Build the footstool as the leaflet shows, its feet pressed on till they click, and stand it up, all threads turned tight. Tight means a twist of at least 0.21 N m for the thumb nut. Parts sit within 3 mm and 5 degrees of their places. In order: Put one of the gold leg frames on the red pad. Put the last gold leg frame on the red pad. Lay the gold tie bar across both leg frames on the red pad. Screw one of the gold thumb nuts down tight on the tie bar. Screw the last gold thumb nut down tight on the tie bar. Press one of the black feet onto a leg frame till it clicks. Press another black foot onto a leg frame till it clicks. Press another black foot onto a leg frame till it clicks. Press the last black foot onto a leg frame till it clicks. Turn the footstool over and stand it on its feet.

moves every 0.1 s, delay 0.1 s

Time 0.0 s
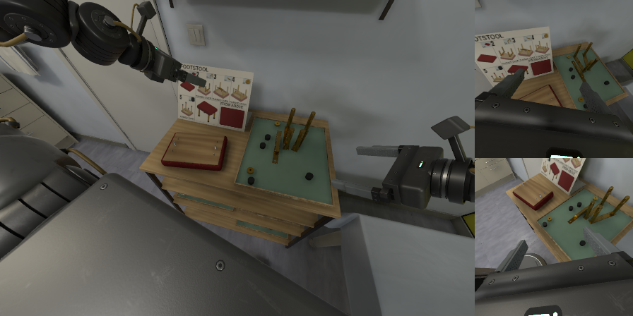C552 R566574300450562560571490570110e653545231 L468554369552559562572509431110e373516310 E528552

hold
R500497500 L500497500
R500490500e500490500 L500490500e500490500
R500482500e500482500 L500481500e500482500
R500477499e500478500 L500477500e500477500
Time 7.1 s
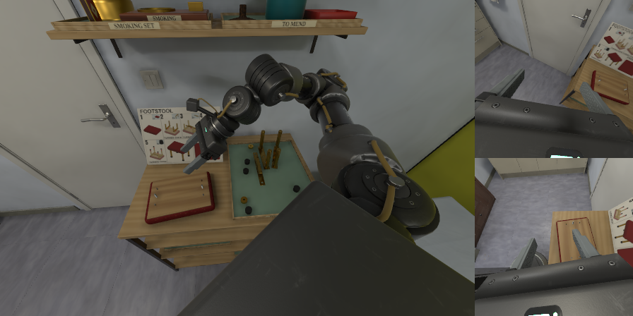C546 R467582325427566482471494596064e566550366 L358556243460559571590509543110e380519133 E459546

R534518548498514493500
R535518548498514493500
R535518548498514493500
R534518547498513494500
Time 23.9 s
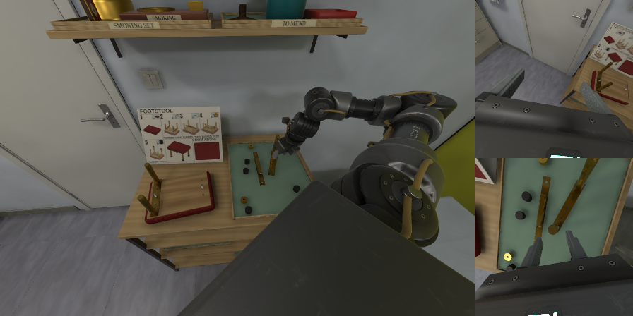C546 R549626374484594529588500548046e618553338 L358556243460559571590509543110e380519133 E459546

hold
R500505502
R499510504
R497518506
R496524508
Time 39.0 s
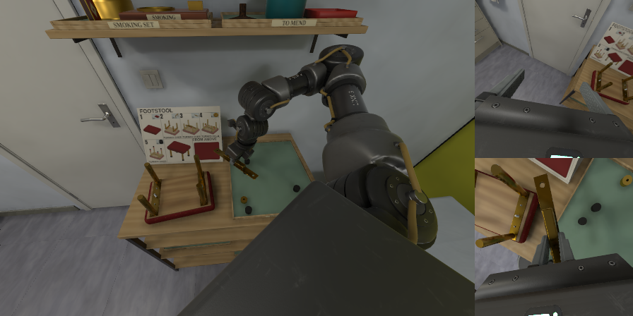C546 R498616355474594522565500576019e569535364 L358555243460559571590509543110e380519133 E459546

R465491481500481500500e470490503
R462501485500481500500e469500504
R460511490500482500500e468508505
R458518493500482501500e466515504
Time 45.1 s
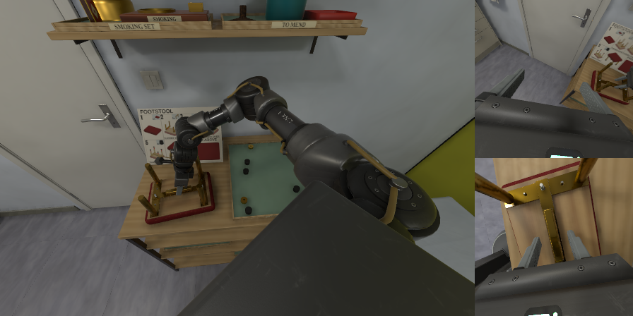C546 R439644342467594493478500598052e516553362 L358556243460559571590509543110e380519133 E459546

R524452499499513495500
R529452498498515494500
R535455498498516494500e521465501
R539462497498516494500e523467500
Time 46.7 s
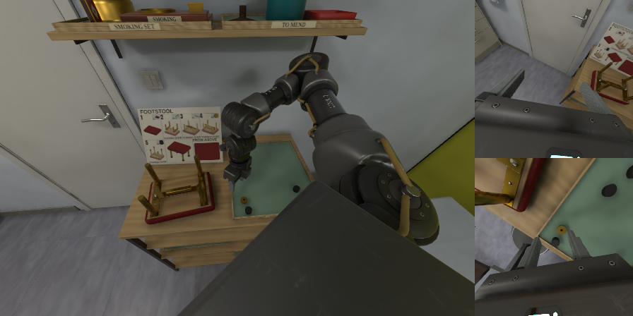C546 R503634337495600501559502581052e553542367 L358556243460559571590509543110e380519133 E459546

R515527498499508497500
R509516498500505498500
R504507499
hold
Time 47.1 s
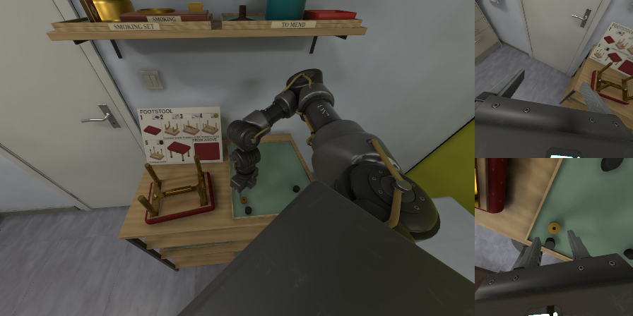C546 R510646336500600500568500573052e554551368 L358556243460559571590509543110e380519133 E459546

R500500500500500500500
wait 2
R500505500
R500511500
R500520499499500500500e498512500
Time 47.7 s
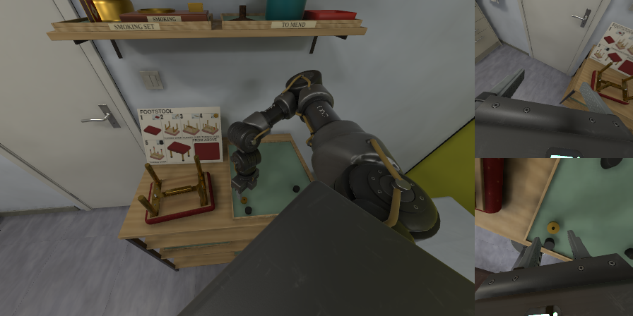C546 R510647336500600501569499573052e554552368 L358556243460559571590509543110e380519133 E459546

R500526499e497515500
R500527499
R501525499
R500518500500501501500
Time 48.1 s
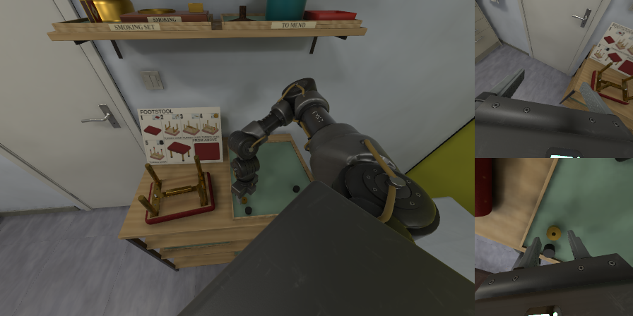C546 R510657336500600500569500573052e553558368 L358556243460559571590509543110e380519133 E459546

R500511500
R500504500
hold
R500500500
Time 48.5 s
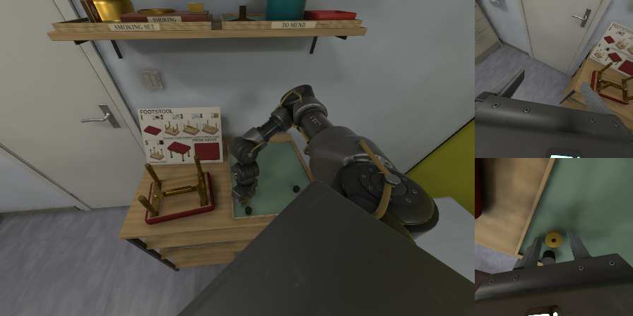C546 R510662336500600500569500572052e553562367 L358556243460559571590509543110e380519133 E459546

R500500500500500500460
R500500500500500500460
R500500500500500500460
R500500500500500500462
hold
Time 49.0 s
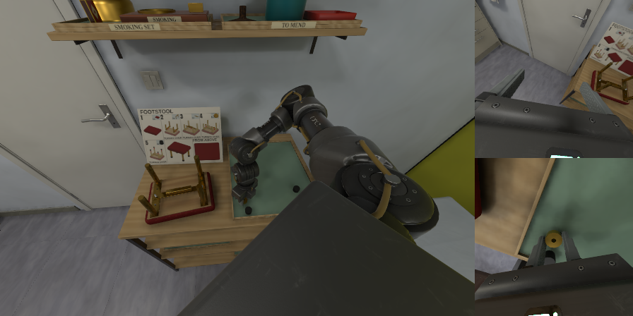C546 R510662336500600500569501572031e553562367 L358556243460559571590509543110e380519133 E459546

hold
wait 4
R500496500
R499492500
R496486502
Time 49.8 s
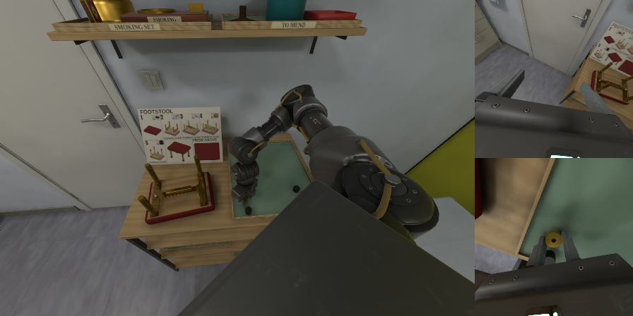C546 R510661336500600500569501572030e553562367 L358556243460559571590509543110e380519133 E459546

R491482504
R481477507
R471474510500499500500
R460474514
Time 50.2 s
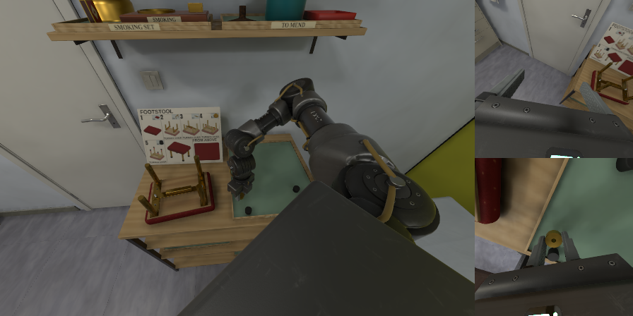C546 R505653338499600500569501572030e551557368 L358556243460559571590509543110e380519133 E459546

R453475517500499500500
R450476518500499500500e461480496
R450477519e461481494
R450477519501499500500e462482493
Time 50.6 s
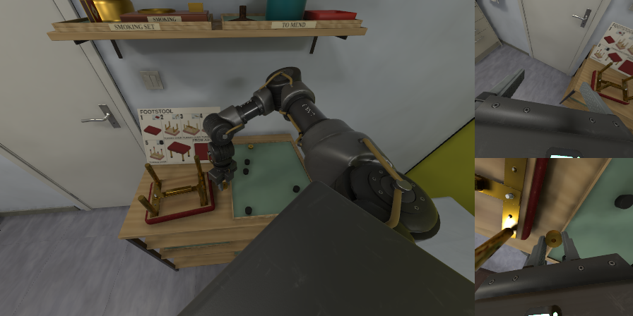C546 R486643345500600499568501573030e538549367 L358556243460559571590509543110e380519133 E459546

R450478517e461484491
R449481512500498500500
R448486506
R448494498
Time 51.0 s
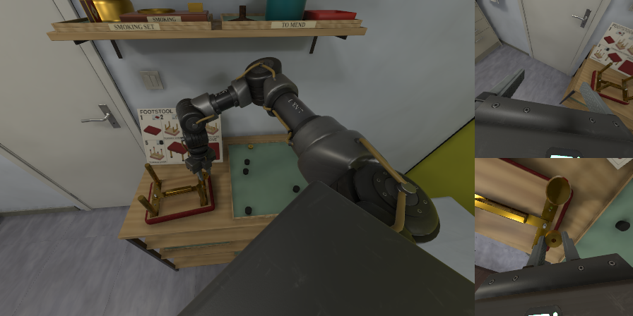C546 R465635351500600499567500575030e521542364 L358556243460559571590509543110e380519133 E459546

R447499492501499501500
R447504485
R447506482
R446507480500499500500
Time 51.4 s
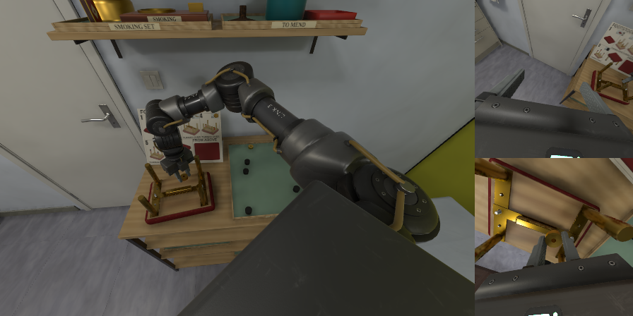C546 R443635346500600500566500575030e502543355 L358556243460559570590509543110e380519133 E459546

R447507481
R451509482
R456511484501499501500
R467512489
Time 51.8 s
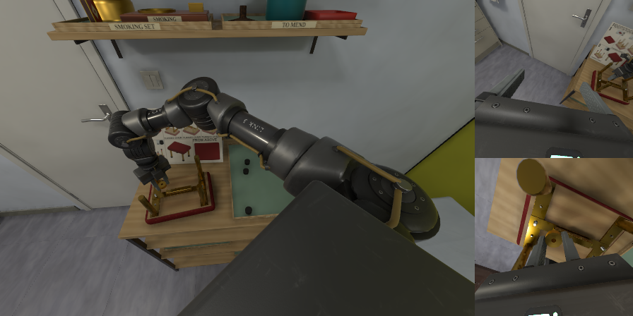C546 R423639339500600499565500576030e482547340 L358556243460559571590509543110e380519133 E459546

R477513492
R488511497
R496508499
R500504501
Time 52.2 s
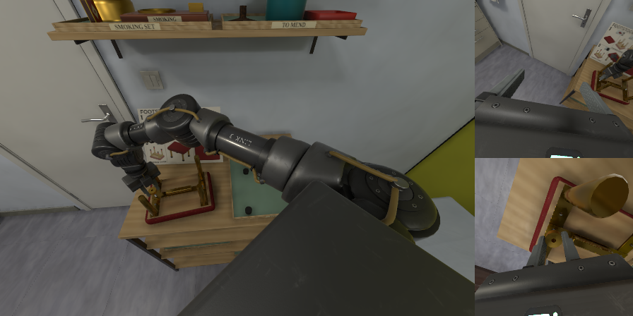C546 R414643336500600500564500577030e472553329 L358556243460559571590509543110e380519133 E459546

hold
hold
hold
R500500500
R500502500
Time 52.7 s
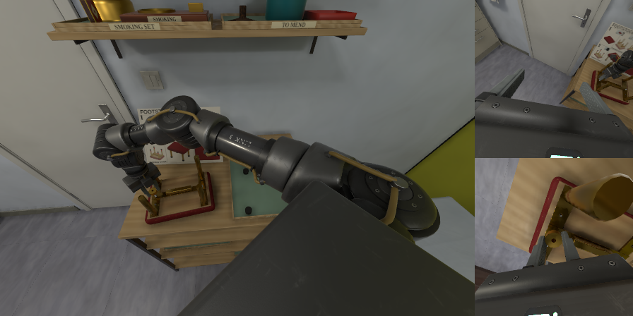C546 R414644336500600500564500577030e472554328 L358556243460559571590509543110e380519133 E459546

R501503499499500500500
R501504499
R501505500
R500505500
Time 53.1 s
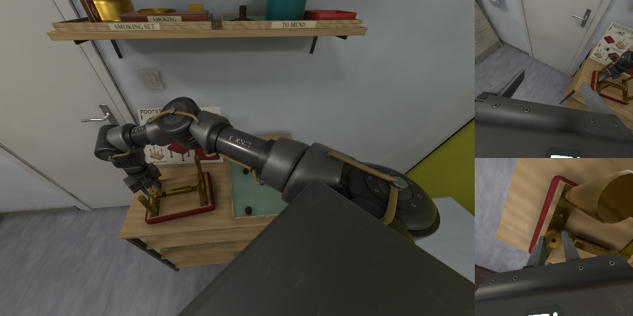C546 R414646336500600499564501577030e472554328 L358556243460559571590509543110e380519133 E459546

R500505500
R500505500
R500499500
hold
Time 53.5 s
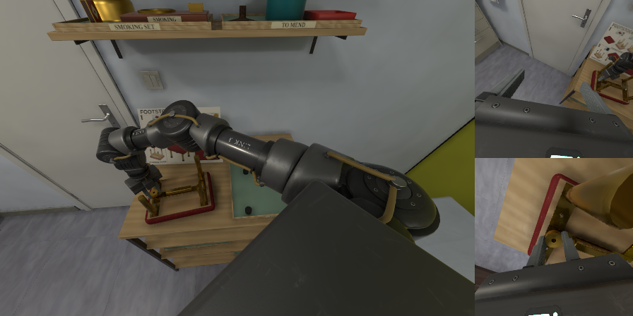C546 R414648336500600499564501577030e471556328 L358556243460559571590509543110e380519133 E459546

hold
hold
hold
hold
R500501501500508500500
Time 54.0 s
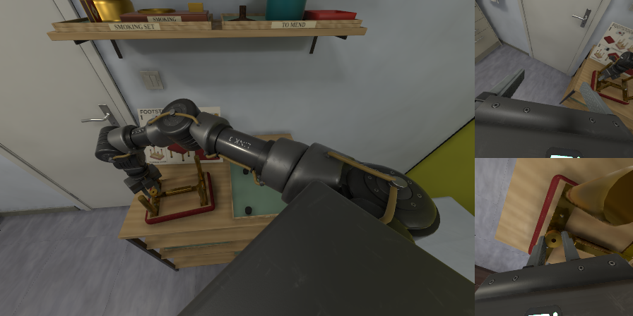C546 R414646336500600499564501577030e471555328 L358556243460559571590509543110e380519133 E459546

R500501500500526500500
R500503500500543500500
R500503501500551500500
R500502501500552499500
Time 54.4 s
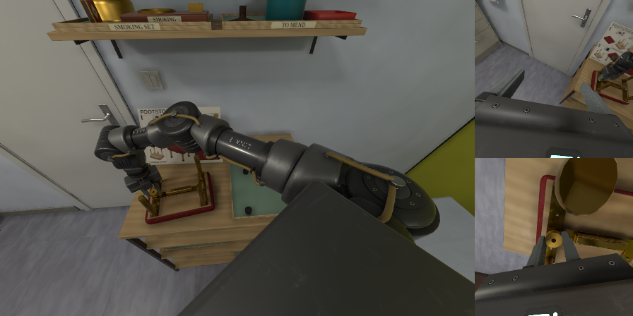C546 R414647336499600500585501552030e472558328 L358556243460559571590509543110e380519133 E459546

R500501501500552499500
R500502501500552500500
R501503501500552500500
R501503501500552500500
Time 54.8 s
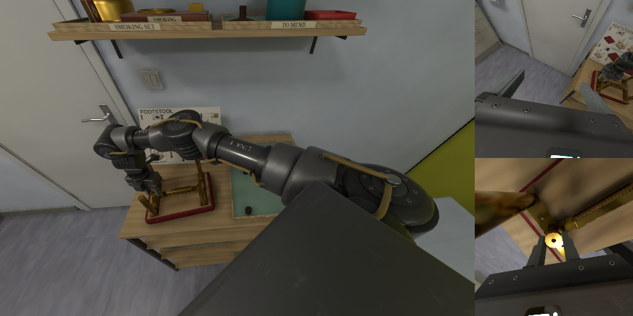C546 R414648336500600500598500481030e471562327 L358556243460559571590509543110e380519133 E459546

R500503501500553500500
R500503501500552500500
R501502500500552500500
R501502500500552500500
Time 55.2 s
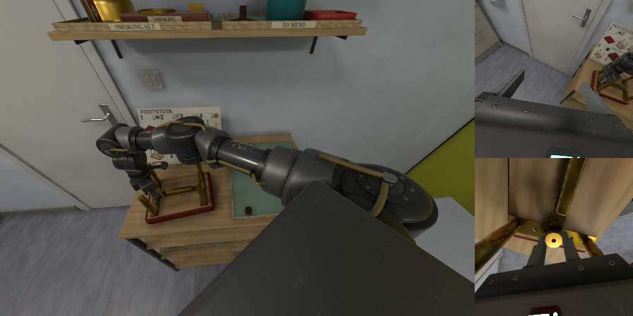C546 R414649336499600500560501420030e472566327 L358556243460559571590509543110e380519133 E459546

R501502500500552500500
R501503500500553500500
R501503500500552500500
R501502500500551500500
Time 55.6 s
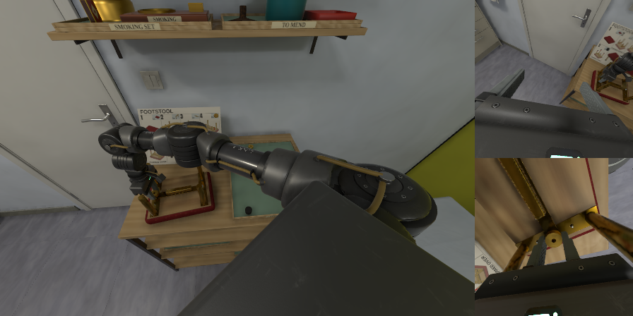C546 R414649336499600501491501400030e471568326 L358556243460559571590509543110e380519133 E459546

R501502500499551500500
R501503500499552500500
R501503500499553500500
R501503499500541500500
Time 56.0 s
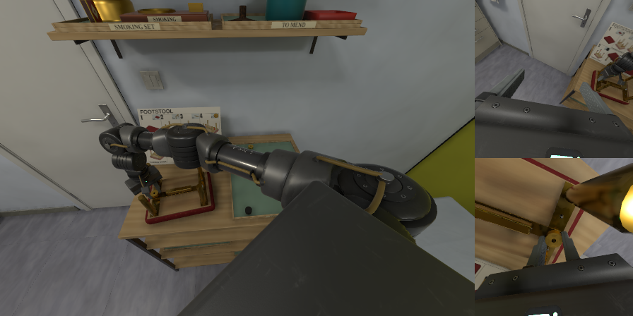C546 R414649336500600501427501432030e471568325 L358556243460559571590509543110e380519133 E459546

R501503499500521500500
R501503499499506500500
hold
hold
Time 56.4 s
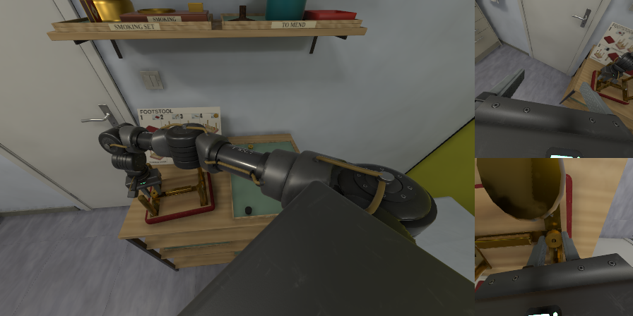C546 R414649336500600501407500464030e471568325 L358556243460559571590509543110e380519133 E459546

R500500500500500500500
hold
hold
hold
